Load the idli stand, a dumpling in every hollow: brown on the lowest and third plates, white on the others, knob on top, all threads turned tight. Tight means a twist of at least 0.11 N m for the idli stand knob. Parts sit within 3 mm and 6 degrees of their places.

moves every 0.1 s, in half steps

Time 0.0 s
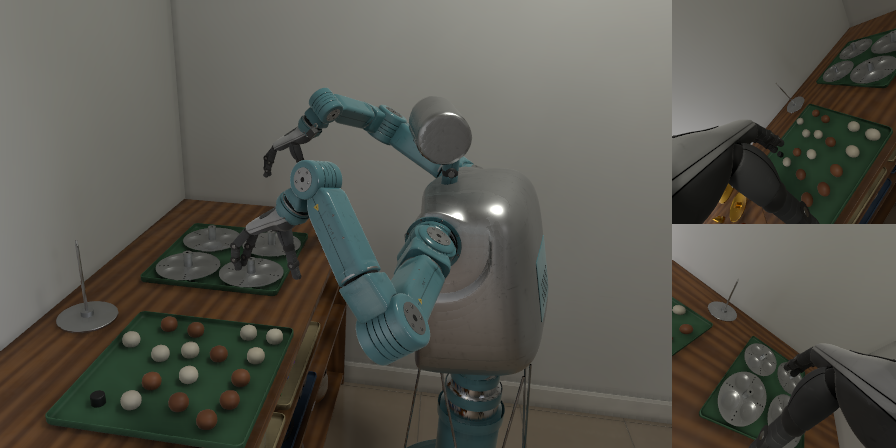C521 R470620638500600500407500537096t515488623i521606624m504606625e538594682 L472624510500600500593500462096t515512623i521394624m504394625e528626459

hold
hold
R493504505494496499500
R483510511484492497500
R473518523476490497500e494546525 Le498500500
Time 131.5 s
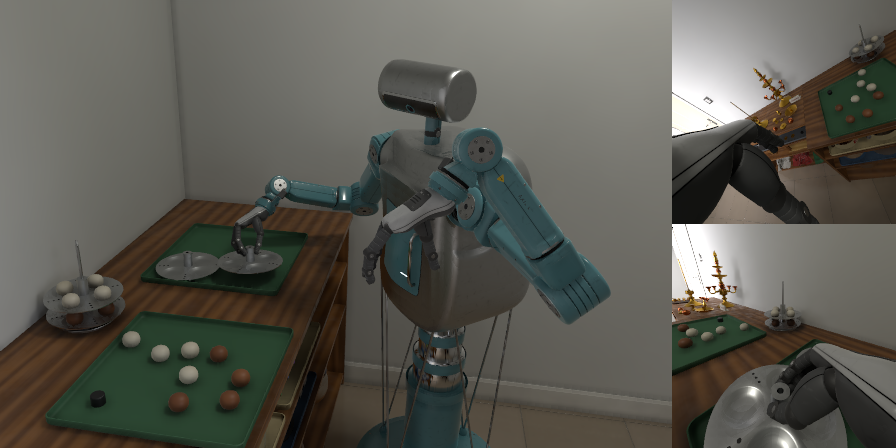C521 R441681654516577438403500476017t515530624i521562625m504564625e525659707 L531604472500600500594500534096t515512623i521394624m504394625e600610470

R463406473502526500500t503521492i499487495
R452424465502534500500t503521493i499486495
R447442460502538500500
R445452459502538500500e443504469
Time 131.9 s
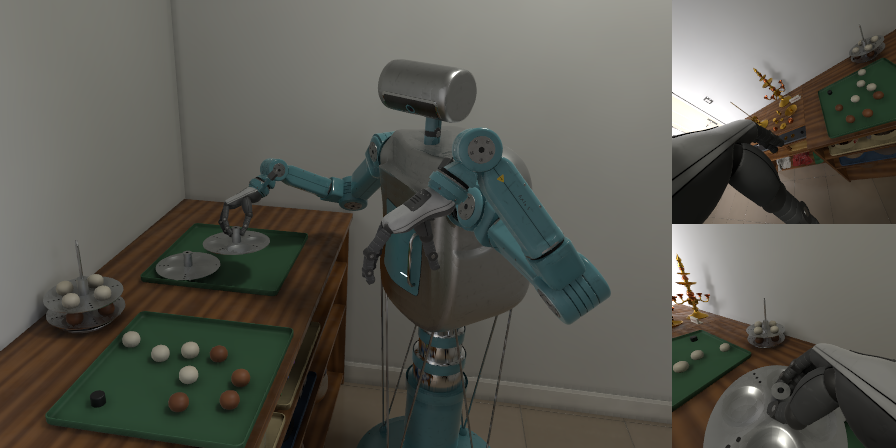C521 R431665647502578437400501498017t515531624i521562625m504564625e516656707 L531604472500600500594500534096t515512623i521394624m504394625e600610470

R445456459502540500500
R445458459502540500500
R445458459502540500500
R445458459502540498500
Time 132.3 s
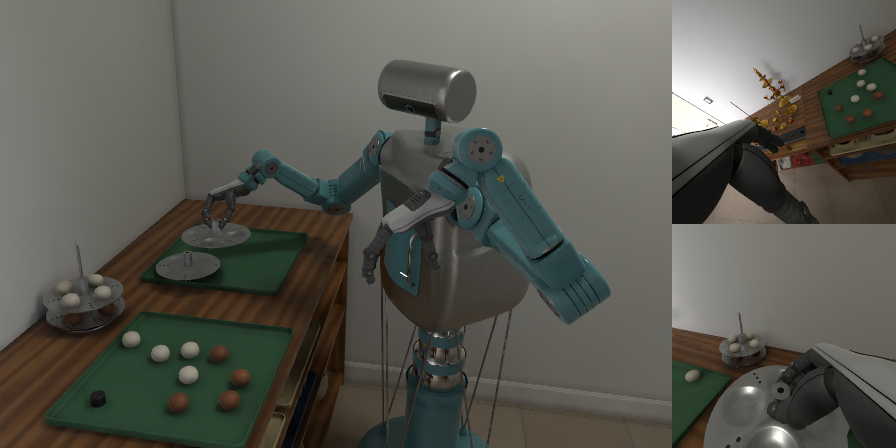C521 R419656639484579441403500526017t515531624i521562625m504564625e502656697 L531604472500600500594500534096t515512623i521394624m504394625e600610470

R445458459502538498500
R447460460504538499500
R451462463504536501500
R463470471502526500500
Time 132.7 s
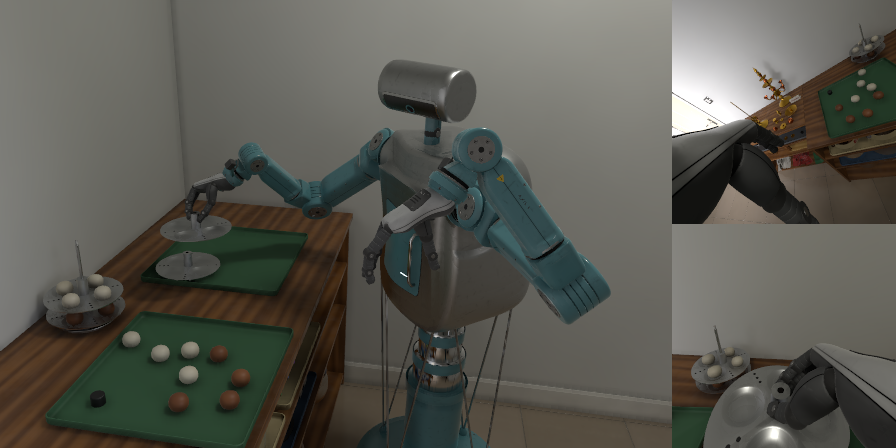C521 R407648631470581449414500551017t515531624i521562625m503564625e487653682 L531604472500600500594500534096t515512623i521394624m504394625e600610470

R478480481500516500500
R490492492500508500500
hold
hold
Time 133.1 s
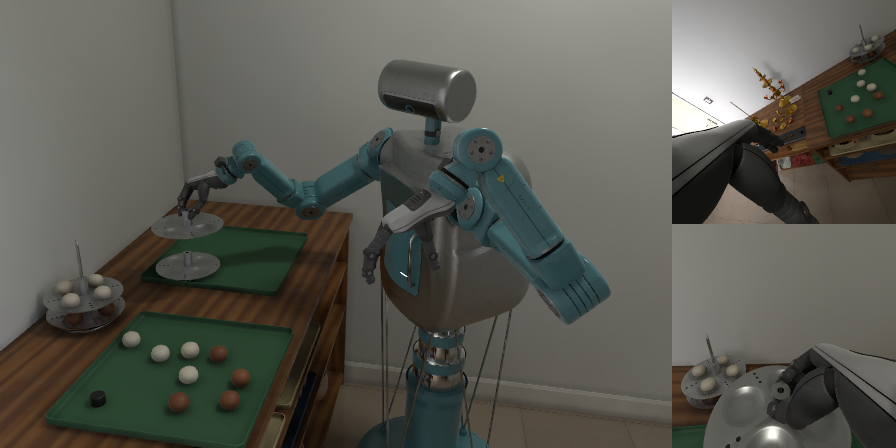C521 R404645628466581452418500558017t515531624i521562625m504564625e484652677 L531604472500600500594500534096t515512623i521394624m504394625e600610470

hold
hold
hold
R500498502
hold
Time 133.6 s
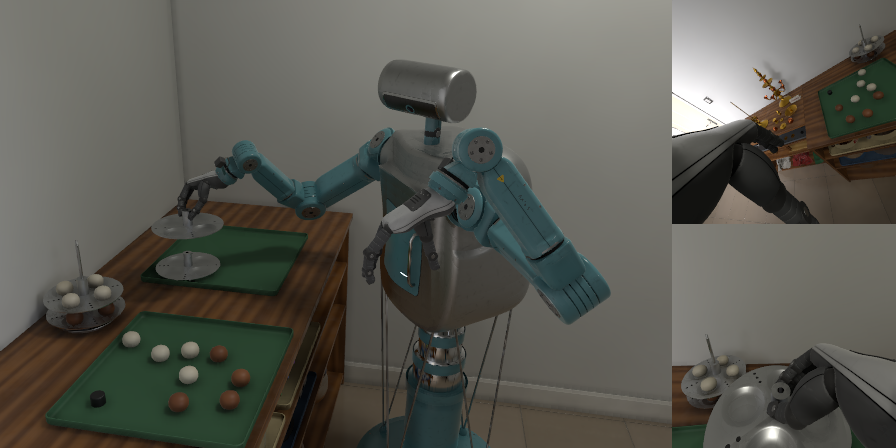C521 R404645628466581452418500557017t515531624i521562625m504564625e484652677 L531604472500600500594500534096t515512623i521394624m504394625e600610470

hold
hold
B505500504
B517499517
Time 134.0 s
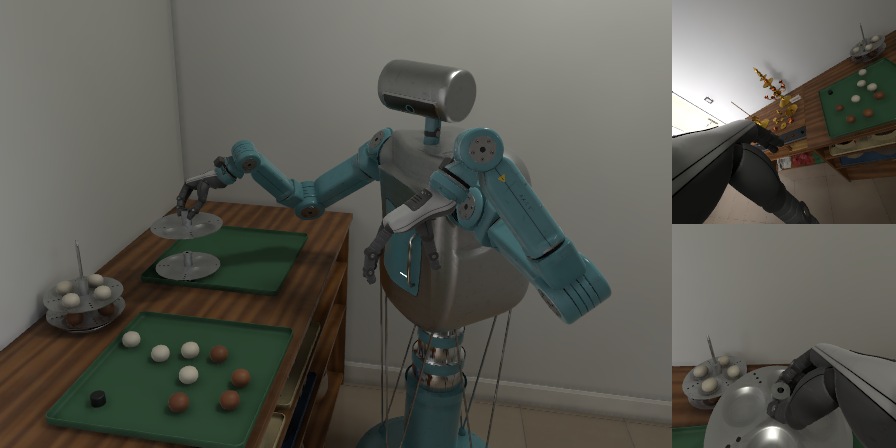C521 R403645627467581451418500557017t515531624i521562625m503564625e483652676 L532604471500600500594500535096t515512623i521394624m504394625e600610470

B533497533
B544496544
B548497547
Rt501521493 B543497542
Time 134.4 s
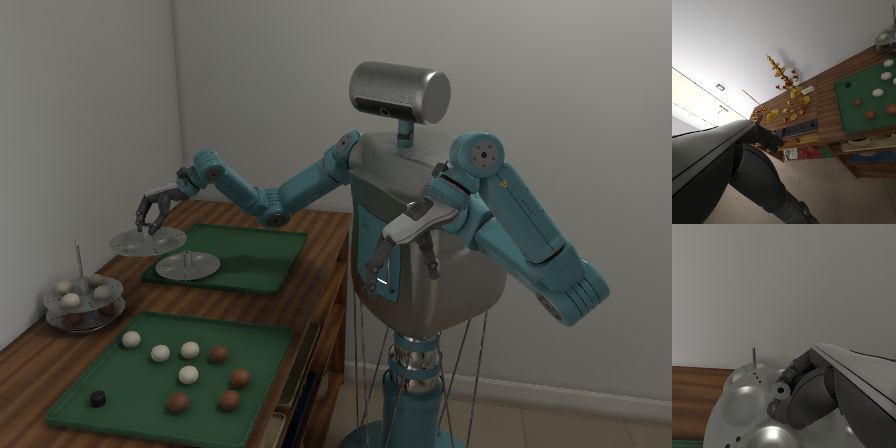C521 R385646602473581448412500547017t515531624i521562625m503564625e459652659 L530604462500600500589500545096t515512623i521394624m504394625e600610468

B530498529
B512499513
hold
hold
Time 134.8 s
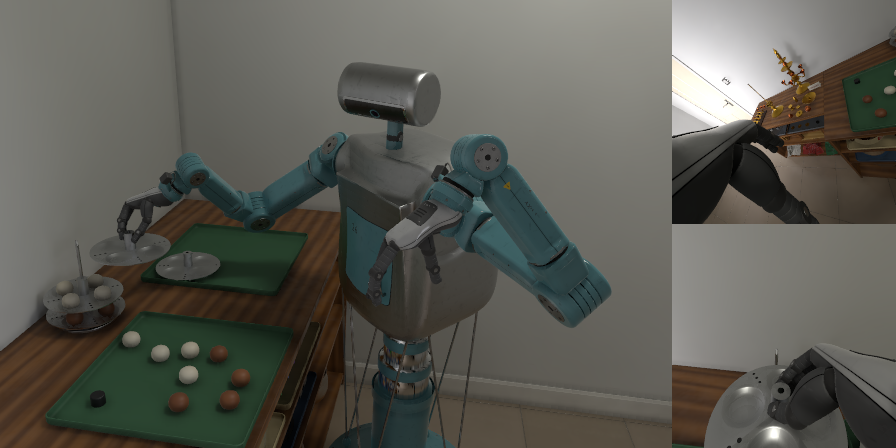C521 R379645589475581447409500542017t514531624i521562625m503564625e448652650 L532604457500600500587500550096t515512623i521394624m504394625e599610468

hold
hold
hold
hold
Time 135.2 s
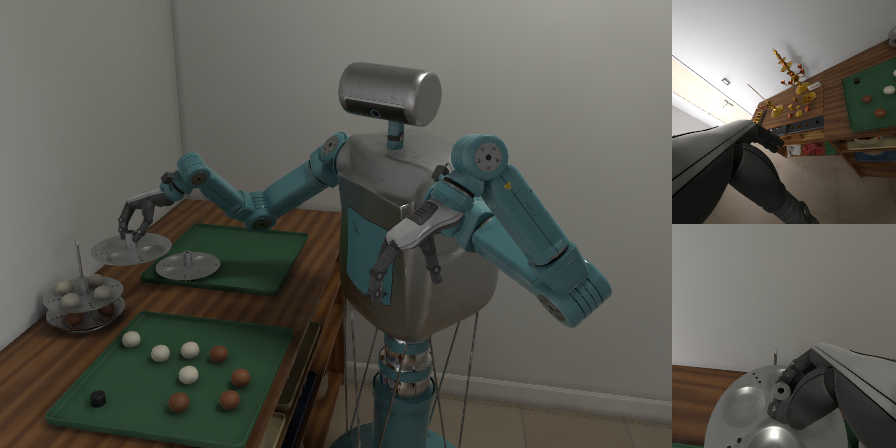C521 R379645590475581447409500542017t514531624i521562625m503564625e449652651 L531604457500600500587500550096t515512623i521394624m504394625e600610468

hold
hold
R500482500
R496464501
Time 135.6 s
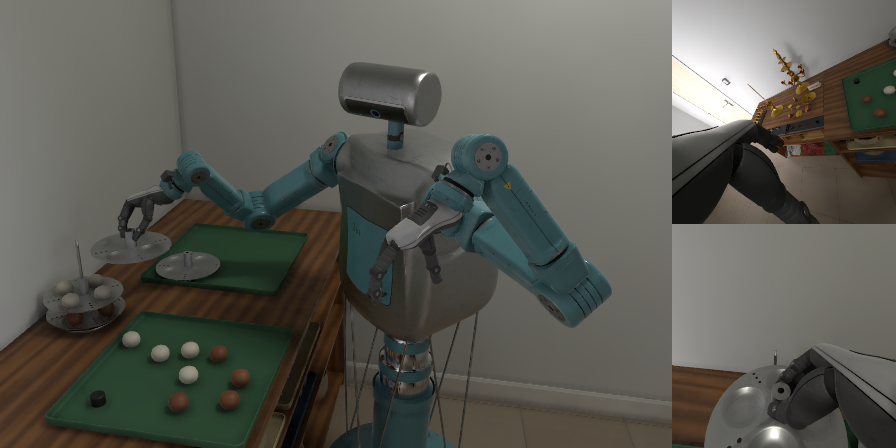C521 R379643590475581447409500542017t514531624i521562625m503564625e448651651 L531604457500600500587500550096t515512623i521394624m504394625e600610468

R473446500
R447442501
R416460500
R398486500
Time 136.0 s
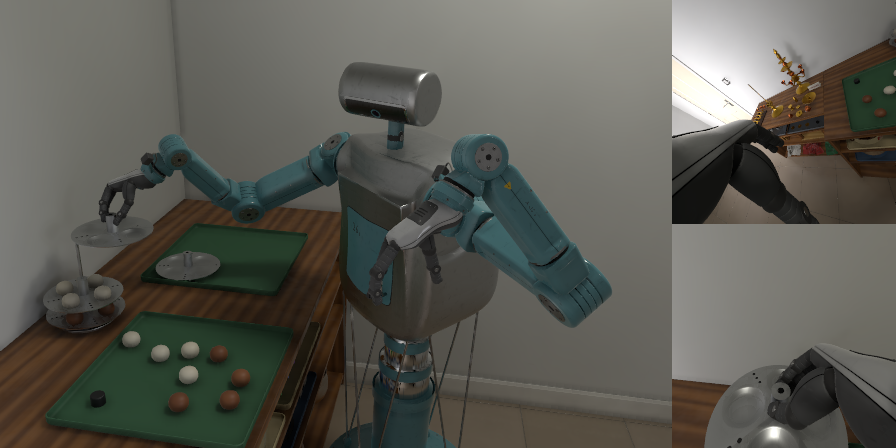C521 R365634589476581447409501542017t514531624i521562625m503564625e442643646 L531604457500600500587500550096t515512623i521394624m504394625e600610468

R391500501
R397504502
R422506501
R451504501
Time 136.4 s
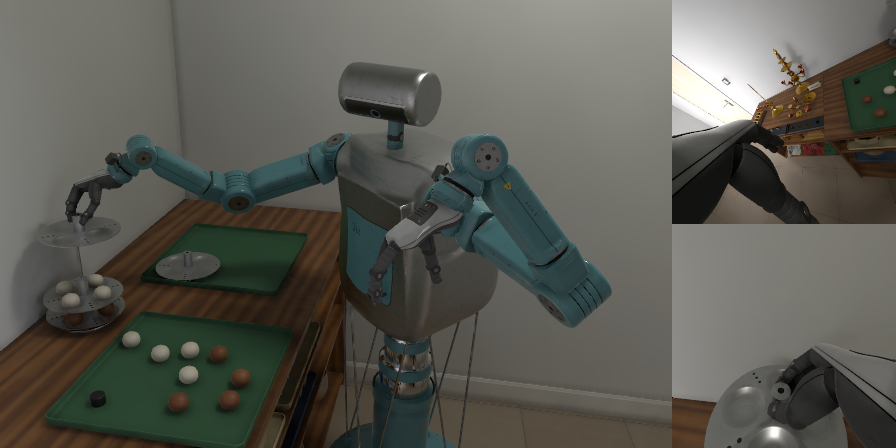C521 R347635590476581447409501542017t514531624i521562625m503564625e437632638 L531604457500600500587500550096t515512623i521394624m504394625e600610468

R477502501
hold
Rt503521493m501492497
hold
hold
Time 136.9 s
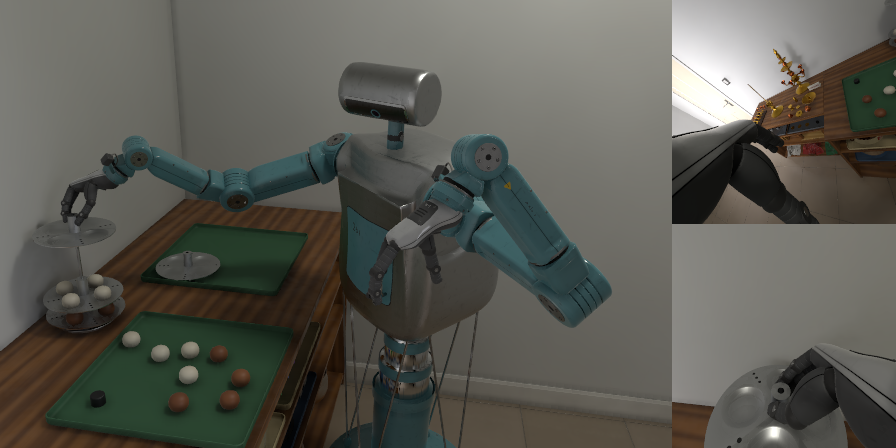C521 R345635590475581447409500542017t515531624i521562625m504564625e436631637 L531604457500600500587500550096t515512623i521394624m504394625e600610468

R498510500500498500500
R498522498502494498500
R498530498
R500528500500498500500
